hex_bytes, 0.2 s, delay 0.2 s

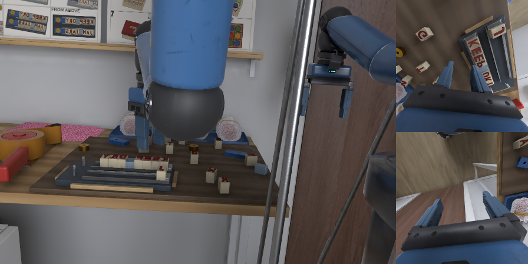R 335 152 853, 0 100 0, -100 0 6, 94. L -94 217 721, 0 100 1, -60 0 -80, 41. Base. Camera 288, 1 25 97, 100 -6 0

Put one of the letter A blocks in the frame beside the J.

8008008008008008000005DE7638178037F6BA0906800800800
